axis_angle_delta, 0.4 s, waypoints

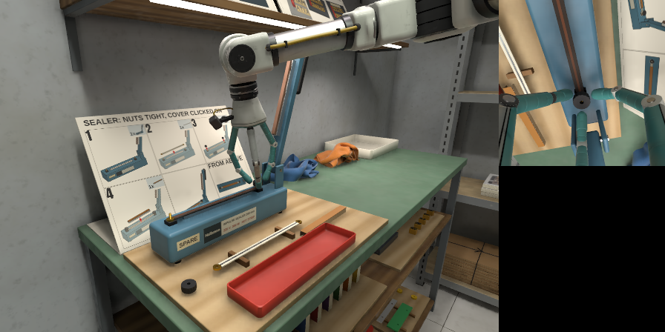R 639 -335 107, -1 -21 -98, 71 -69 14, 30, tips 0 -21 199, 19 11 199, -19 11 199. Camera 198 204 342, 63 -73 -28, -76 -65 0

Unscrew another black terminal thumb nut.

position: 0.0 0.0 -0.4; rotation: -0.01 -0.21 -0.98 23.8; gripper: 3.0; thumb: 0.0 0.0 0.0; index: 0.0 0.0 0.0; middle: 0.0 0.0 0.0
